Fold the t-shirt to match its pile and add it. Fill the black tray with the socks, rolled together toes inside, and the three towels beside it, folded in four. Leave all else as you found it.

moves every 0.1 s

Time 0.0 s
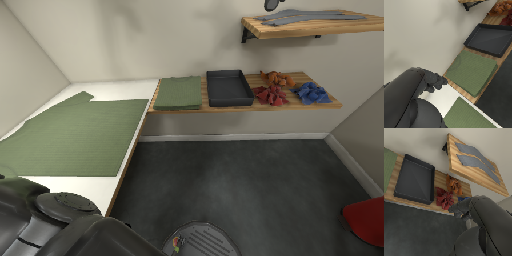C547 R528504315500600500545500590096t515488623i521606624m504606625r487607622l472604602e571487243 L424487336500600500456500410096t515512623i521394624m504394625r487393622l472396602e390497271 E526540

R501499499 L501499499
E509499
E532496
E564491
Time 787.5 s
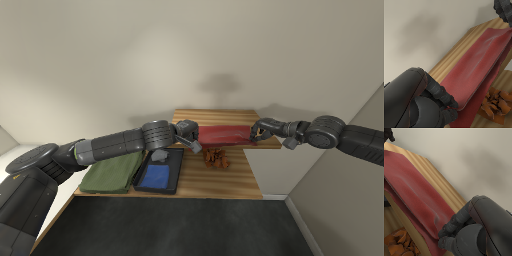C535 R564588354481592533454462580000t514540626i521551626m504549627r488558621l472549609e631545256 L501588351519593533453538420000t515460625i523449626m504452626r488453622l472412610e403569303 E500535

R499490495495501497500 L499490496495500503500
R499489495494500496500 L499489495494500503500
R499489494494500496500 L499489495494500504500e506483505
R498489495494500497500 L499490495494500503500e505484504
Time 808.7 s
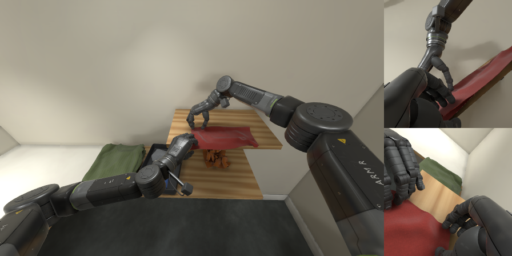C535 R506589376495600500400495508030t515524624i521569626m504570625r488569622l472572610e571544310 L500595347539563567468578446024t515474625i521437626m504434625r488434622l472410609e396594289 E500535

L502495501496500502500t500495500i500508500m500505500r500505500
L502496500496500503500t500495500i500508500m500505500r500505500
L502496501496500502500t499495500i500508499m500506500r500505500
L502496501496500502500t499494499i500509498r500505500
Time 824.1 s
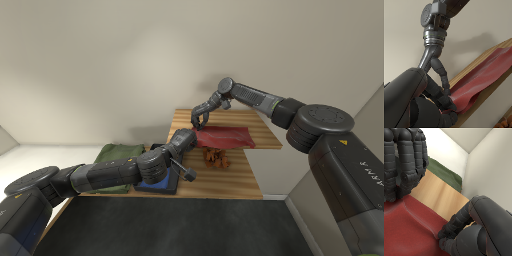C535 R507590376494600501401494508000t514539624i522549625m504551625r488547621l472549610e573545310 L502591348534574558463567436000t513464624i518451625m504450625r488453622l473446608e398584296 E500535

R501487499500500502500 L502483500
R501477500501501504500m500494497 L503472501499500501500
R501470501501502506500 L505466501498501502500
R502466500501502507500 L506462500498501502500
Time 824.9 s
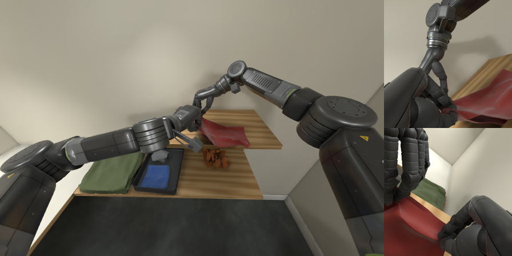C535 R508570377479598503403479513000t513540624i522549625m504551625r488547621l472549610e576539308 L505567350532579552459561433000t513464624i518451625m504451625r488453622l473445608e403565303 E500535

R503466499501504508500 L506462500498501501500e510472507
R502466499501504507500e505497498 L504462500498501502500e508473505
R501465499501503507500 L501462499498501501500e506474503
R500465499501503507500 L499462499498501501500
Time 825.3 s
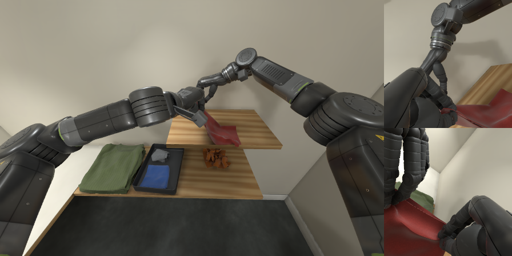C535 R509558378471595506406470517000t513540624i522549625m504551625r488547621l472549610e579537307 L507554350531581550457559432000t513464624i518451625m504451625r488453622l473445608e406554305 E500535

R498465498502503507500 L498463500
R497464498502504507500 L497462499
R496463498502504507500 L497462499
R495463498501503506500 L496462499499500501500
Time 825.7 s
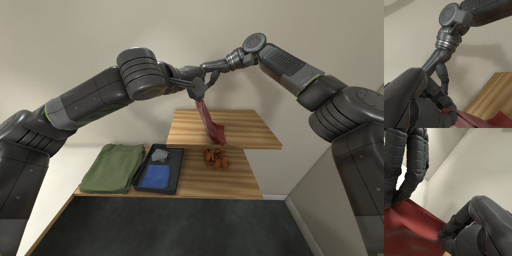C535 R508542378461592510411460521000t513540624i522549625m504551625r488547621l472549610e580533305 L506538350531582548456557431000t513464624i518451625m504451625r488453622l473445608e408545305 E500535

R493465498502503506500 L495464499
R493468498502503506500 L494467499
R494473498501502505500 L494472499
R495478498501502504500 L496478499e502486497
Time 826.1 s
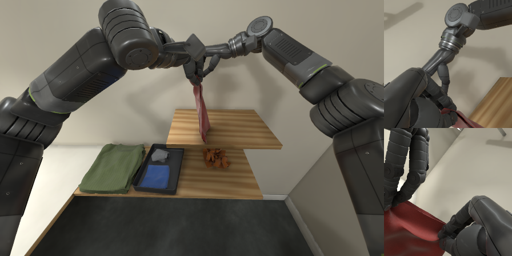C535 R505529378455588513415453523000t513540624i522549625m504551625r488547621l472549610e578530305 L504525350530583547455556430000t513464624i518451625m504451625r488453622l473445608e409538305 E500535

R496484499 L497484498499500500500
R498491498501501502500 L498491498
L499496498500500500500
R501499499
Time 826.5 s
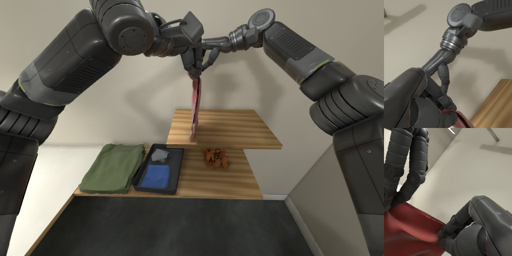C535 R504525378452587515417450524000t513540624i522549625m504551625r488547621l472549610e577529305 L503521350530583547455556430000t513464624i518451625m504451625r488453622l473445608e410535304 E500535

hold
hold
hold
hold
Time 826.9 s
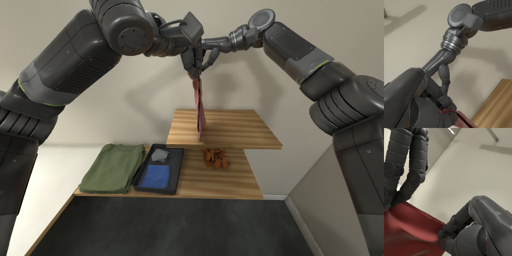C535 R504525378452587515417450524000t513540624i522549625m504551625r488547621l472549610e577529305 L503521350530583547455556430000t513464624i518451625m504451625r488453622l473445608e409535304 E500535

hold
hold
hold
hold
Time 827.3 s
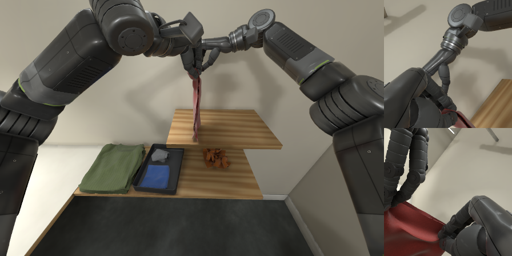C535 R504525378452587515417450524000t513540624i522549625m504551625r488547621l472549610e577529305 L503521350530583547455556430000t513464624i518451625m504451625r488453622l473445608e409535304 E500535

hold
hold
hold
hold
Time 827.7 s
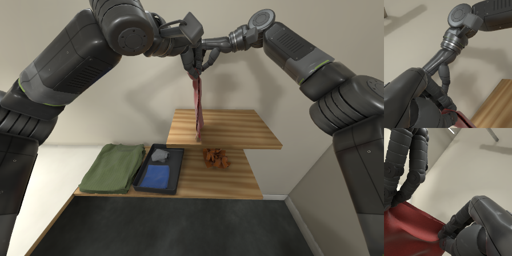C535 R504525378452587515417450524000t513540624i522549625m504551625r488547621l472549610e577529305 L503521350530583547455556430000t513464624i518451625m504451625r488453622l473445608e409535304 E500535

hold
hold
hold
hold
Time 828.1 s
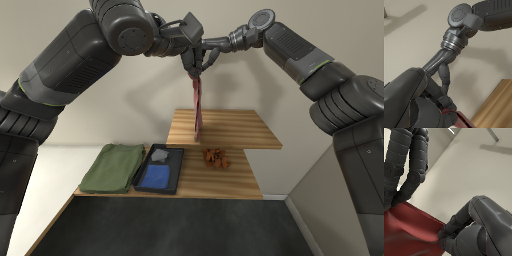C535 R504525378452587515417450524000t513540624i522549625m504551625r488547621l472549610e577529305 L503521350530583547455556430000t513464624i518451625m504451625r488453622l473445608e409535304 E500535

hold
hold
R504501498499499499500 L505502499
R509505498499498498500 L510506499
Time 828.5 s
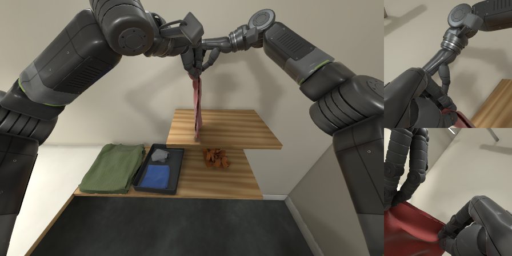C535 R504526378453587514416450524000t513540624i522549625m504551625r488547621l472549610e577529305 L503521350530583547455556430000t513464624i518451625m504451625r488453622l473445608e410535304 E500535

R514509499499498498500 L516511499500499500500
R519511499499498497500 L519513498
R521512499499498497500 L522514498
R522511498499498497500 L523512498
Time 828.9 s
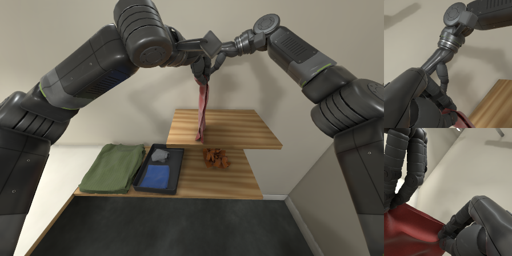C535 R511530378455589511414454522000t513540624i522549625m504551625r488547621l472549610e579530305 L510527350530583547456556430000t513464624i518451625m504451625r488453622l473445608e415536306 E500535

R522511498499498497500 L523511498500500501500
R522511498 L523511499
R523511499500499497500 L522511499499500500500
R523511499500499497500 L522511499
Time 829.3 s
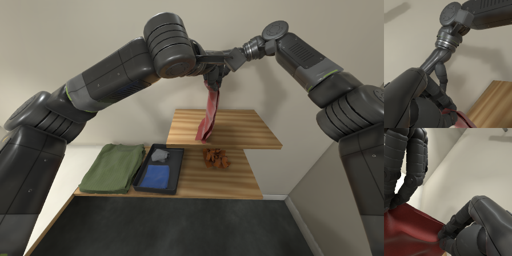C535 R519535378458590510413456521000t513540624i522549625m504551625r488547621l472549610e583533304 L519531350529583547455555430000t513464624i518451625m504451625r488453622l473445608e422537309 E500535

R521511498499498497500 L522512498e517500504
R521513498499498497500 L521512498500500500500e517501504
R520513499499499497500 L520513498
R519514499499499496500 L520514499
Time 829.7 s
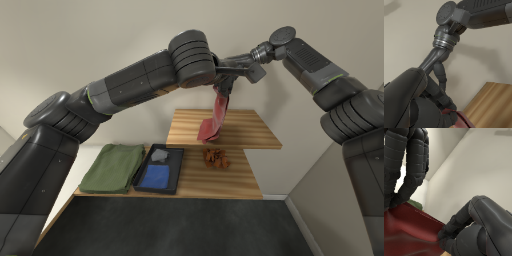C535 R528540378461592508410460519000t513540624i522549625m504551625r488547621l472549610e586535303 L528536350529584546455554429000t513464624i518451625m504451625r488453622l473445608e429538311 E500535

R519515499499499496500 L520515499500500501500
R518515498500499496500 L519515499
R518516498500499496500 L518516498499500500500
R518516498499498496500 L518516498
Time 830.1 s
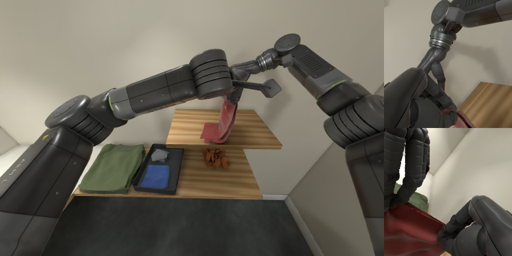C535 R536546378466594507408465519000t513540624i522549625m504551625r488547621l472549610e589538303 L536543350528584546455554429000t513464624i518451625m504451625r488453622l473445608e436541312 E500535

R517516498499498496500 L518516499
R517516499499499496500 L518516499500500500500
R517516499500499496500e504502499 L517517499e516505501
R517516498500499497500 L517516498499500501500
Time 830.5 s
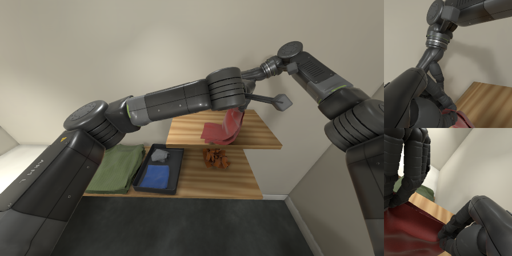C535 R545554378471596505406471517000t513540624i522549625m504551625r488547621l472549610e590539302 L544551350528585545455553428000t513464624i518451625m504451625r488453622l473445608e443544313 E500535

R517516498500498497500 L517516498
R516517498499498497500 L517517498
R514515499499499497500 L515516499
R511513499500499497500 L512513499e512500499
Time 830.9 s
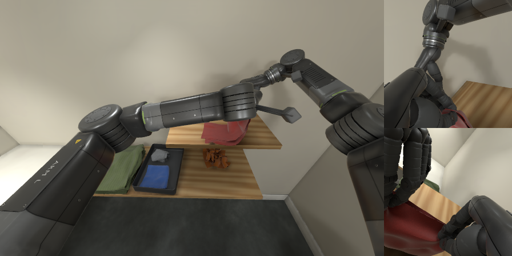C535 R551560378474596504405474515000t513540624i522549625m504551625r488547621l472549610e591542302 L551557350527586544454552428000t513464624i518451625m504451625r488453622l473445608e449547313 E500535

R509510498 L509509499500500500500e508493499
R505507497500499498500 L506506498e506491498
R502502497
R500500498
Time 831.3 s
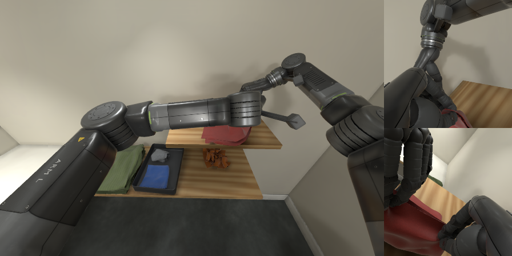C535 R555564377477597503404476514000t513540624i522549625m504551625r488547621l472549610e592543302 L555561350527586544454552428000t513464624i518451625m504451625r488453622l473445608e451544312 E500535

hold
L499499499
hold
hold
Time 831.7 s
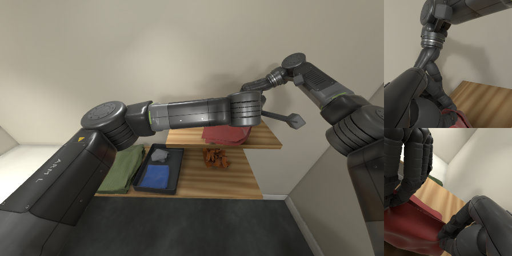C535 R555564378477597503404477514000t513540624i522549625m504551625r488547621l472549610e592542302 L555561350527586544454552428000t513464624i518451625m504451625r488453622l473445608e451544312 E500535

hold
R497498498 L497499498
hold
hold
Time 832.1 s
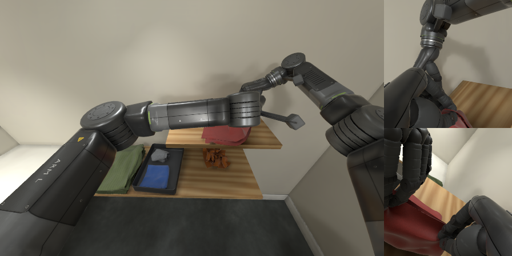C535 R555564378477597503404477514000t513540624i522549625m504551625r488547621l472549610e592542302 L554561350527586544454552428000t513464624i518451625m504451625r488453622l473445608e450544312 E500535

hold
hold
R502502498 L503502498499502500500e502498500
R506505497500501500500 L507505498498504501500e503496499
R510509497 L511508498498506502500e505492498
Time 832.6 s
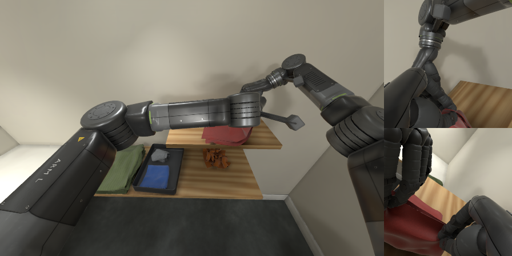C535 R556566377477597503404477514000t513540624i522549625m504551625r488547621l472549610e593543302 L556562350528586542452550428000t513464624i518451625m504451625r488453622l473445608e451543312 E500535

R512512497500501501500 L514511499498508502500e506491498
R513513497500501501500 L515512499498509501500e506490497
R513513497500502500500 L514513499497509501500
R512513497 L514513498497509502500
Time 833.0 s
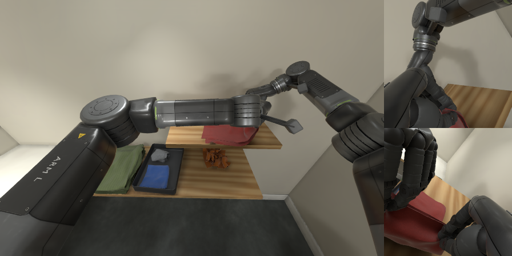C535 R561571377476597504404476516000t513540624i522549625m504551625r488547621l472549610e596546300 L562567349530588536443547433000t513464624i518451625m504451625r488453622l473445608e453540311 E500535

R512512497500501500500 L514513498498509502500
R513512497500501500500 L514514499498509502500
R513513497500502500500 L514514499497509502500
R513513497 L514514499497508502500
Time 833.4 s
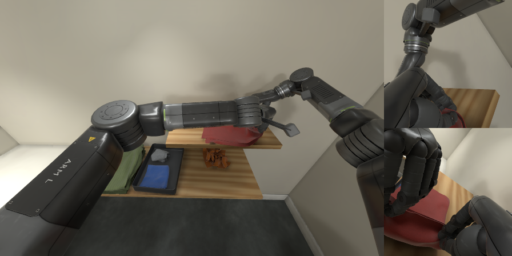C535 R567576376476597504405476518000t513540624i522549625m504551625r488547621l472549610e600549298 L568573349531591529433542439000t513464624i518451625m504451625r488453622l473445608e457543311 E500535

R513513497 L514514498498508503500
R512512497500501500500 L514514498498508503500
R512512497500502500500e505503496 L514513498498508503500e517505497
R512512497 L513514498498508503500e517506496
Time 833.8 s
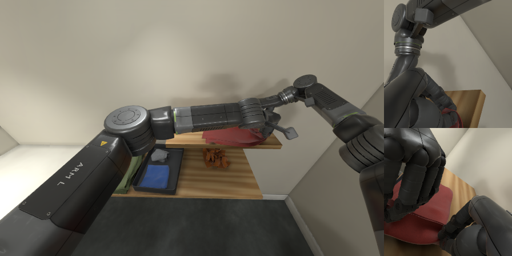C535 R572582376476597504405475520000t513540624i522549625m504551625r488547621l472549610e602552297 L574580349530593522425537445000t513464624i518451625m504451625r488453622l473445608e463546310 E500535

R511511497500501500500 L513514498498508503500e518508496
R510511497 L512513498498507503500
R508508497 L511510499498505502500
R506505497 L508507498498503502500
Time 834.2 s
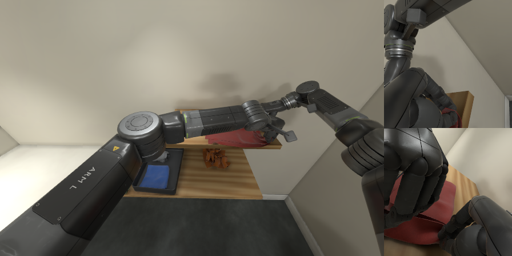C535 R576587375476597505405475521000t513540624i522549625m504551625r488547621l472549610e603554296 L579585348528594517419533451000t513464624i518451625m504451625r488453622l473445608e470549309 E500535

R504503498 L505505498499502501500
R501501498 L501502498
hold
L498499498500500500500
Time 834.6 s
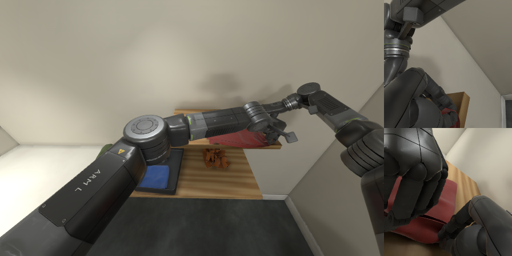C535 R578588375476597505405475521000t513540624i522549625m504551625r488547621l472549610e603554296 L581587348527595515417531453000t513464624i518451625m504451625r488453622l473445608e472551308 E500535

hold
hold
hold
R500499498501501498500t504517493i498492496m500497498r500502501l500501500 L500499499t503484494i501510496m500501499r499498500l500498501
R502499497501501496500t503504498i499503500m500505500r500508501l498508501 L501499500t502495497i502499499m500493500r499490501l499493501
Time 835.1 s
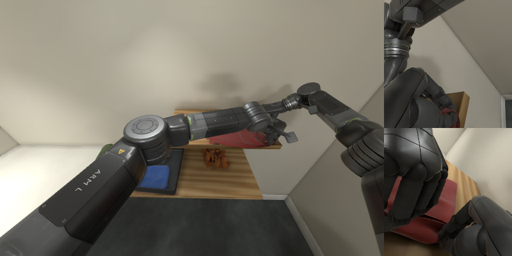C535 R578588375477597505405476521000t513540624i521549625m504551625r488547622l472549610e603554296 L581587348527595515417531453000t514464624i518451625m504451625r488453622l472445609e472551308 E500535

R503498497500501495500t502490500i500516501m500512500r499518501l499518501 L502499500501500499500t502507500i502486501m500485501r500485500l499490501
R503498497499500496500t502485500i500521501m500516500r500519500l500519500 L502499501t501511500i502486500m500488500r500484500l500488500
R502498497499500496500t502484501i500518500m500513501r500515500l501514499 L501500501t501513501i501482500m500487501r501490499
R502498497499500496500t500491500i500510499m500508500r501508499l502506499 L501500501501500499500t500507501i501490500r500492500l501494500
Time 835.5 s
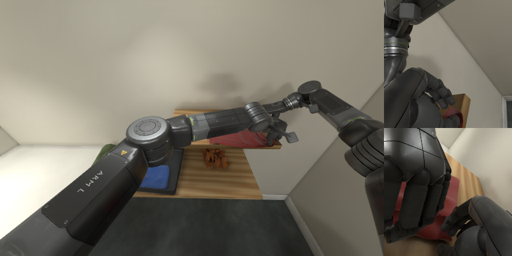C535 R580588375482598504404482522024t515527624i521567626m504566625r487567622l472569610e604553295 L583588349528595516417532453021t515472624i521437625m504437625r487436622l472432609e473552307 E500535

R503498498499500496500i500503499l501503499 L501499500r500495500
R503498498499500496500 L502499500i500499500
R503499497500500496500 L502499500500500499500
R502498497500500496500 L502499500501500498500
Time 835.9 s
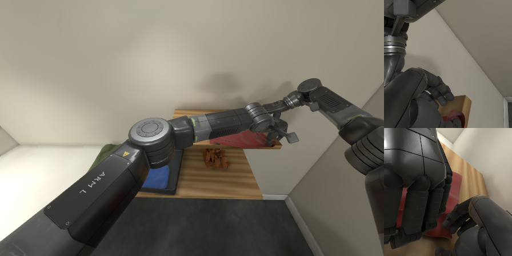C535 R582588375487599503403487522030t515524624i521570625m504569625r488570621l473571609e603552295 L584588350528595516418533454029t515475625i521431625m504432626r487431622l473429610e475552307 E500535

R502495497 L500496499
R499491498 L498492498501500498500
R495486496 L494486499501500498500
R491482494 L490482499502500498500
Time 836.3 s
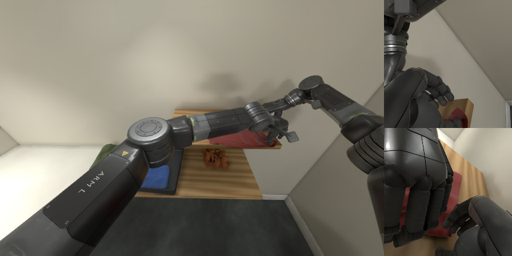C535 R583586374490599503403489522030t515524624i521570625m504569625r488570621l473572609e603550295 L584586350531593517419536454028t515475625i521432625m504432626r487431622l473429610e473552307 E500535

R488478492 L484478498e484486504
R487476492 L482477498500500499500
R490483494 L486483498
R495492496
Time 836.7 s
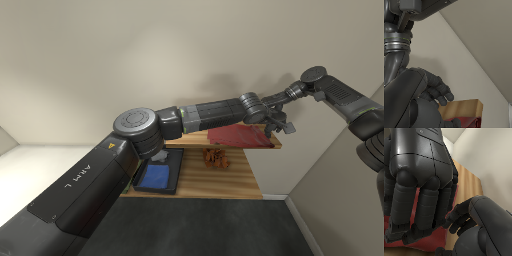C535 R579578372490599503403489522030t515524624i521570625m504569625r488570621l473572609e605547293 L579578350532593518419537454028t515475625i521432625m504432626r487431622l473429610e467546309 E500535

hold
hold
hold
R496497499t500502500r500499500 L491496500500501501500
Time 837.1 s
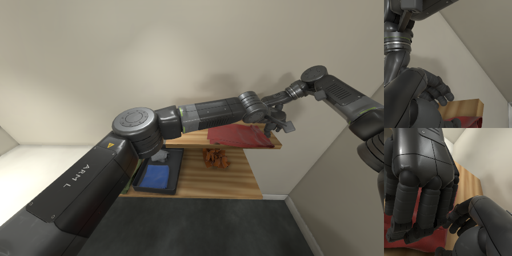C535 R579578372490599503403489522030t515524624i521570625m504569625r488570621l473572609e605547293 L579577350532593518419537454028t515475625i521432625m504432626r487431622l473429610e467546309 E500535

R494496499500499499500t501507499i500497500m500499500 L482493502499502502500
R491495500t500502500i500499500m500500501 L472490504499504503500
R489495501499498500500t500499500 L466490505498505504500
R489494502499498500500 L463491506498506504500e475496505
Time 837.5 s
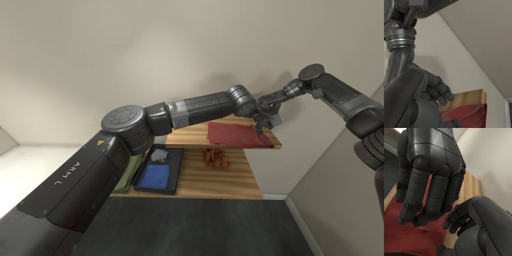C535 R577577372490599503403490521026t515528624i521568625m504569625r488569621l473572609e603546295 L571575352530594516416534457028t515475625i521432625m504432626r487431622l473429610e459546311 E500535

R488495502 L463492507498506504500e475491503
R488496502500499500500m500500499 L463494507498506505500e477492502
R487497502500498500500 L463495506498506505500
R486497503500498499500 L464497506498507505500
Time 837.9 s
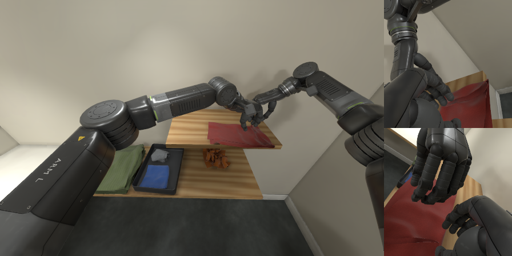C535 R572575374490599502402490518029t515525624i521569625m504569625r488569621l473572609e600546297 L555573355524596511411527464028t515475625i521432625m504432626r487431622l473429610e449543312 E500535

R485498503500498499500 L464499507498508506500
R483499504500497498500 L464500507498508506500
R483499505500497498500 L463501507498508507500
R482499505500498498500 L463503507498508507500
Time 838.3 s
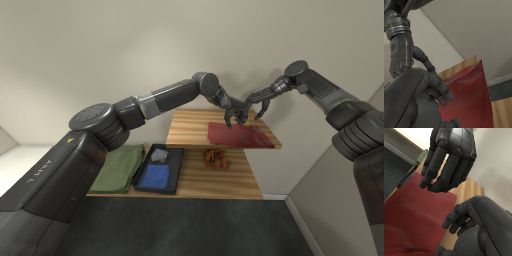C535 R566575376492600501401492515029t515525624i521569625m504569625r488569621l473572609e595545301 L541573358517598506405518473028t515475625i521432625m504432626r487431622l473429610e442546313 E500535

R482499505500498499500 L463504507498508506500e489502501
R481498506500497499500 L464506507498508506500e490502500
R480498506500497498500 L464506507499508506500e492502501
R481499506 L468507506499508506500e495504500
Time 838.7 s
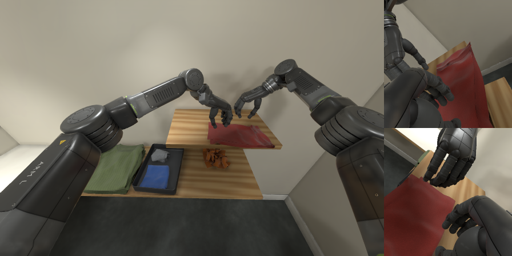C535 R560575379494600500401494511029t515525624i521569625m504569625r488569621l473572609e586544305 L527576361509600502402510484028t515475625i521431625m504432626r487431622l473429610e438547313 E500535

R484499505500499499500 L472507506499507505500e497503500
R488499503500499499500 L479506503499505504500
R491498501 L485504502499503503500
R494499499
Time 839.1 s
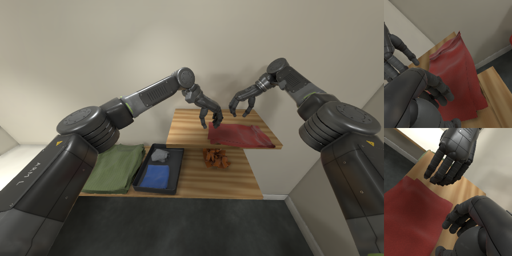C535 R555575381495600500401495510029t515525624i521569625m504569625r488569621l473572609e579543308 L518579363504600501400504491028t515475625i521432625m504432626r487431622l473429610e436548313 E500535

L497500499
L499499498
hold
hold
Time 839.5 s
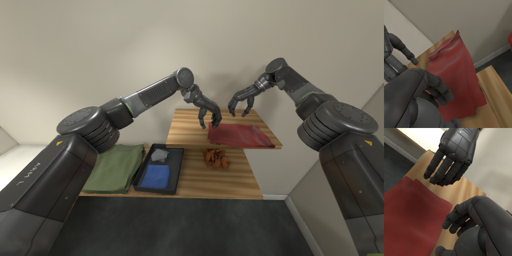C535 R554575382495600500401495510029t515525624i521569625m504569625r488569621l473572609e578543308 L517579363503600500400503492028t515475625i521432625m504432626r487431622l473429610e436548313 E500535

L503502498500501500500
L509505496500502500500
L514511495500504500500
L515515495500504500500
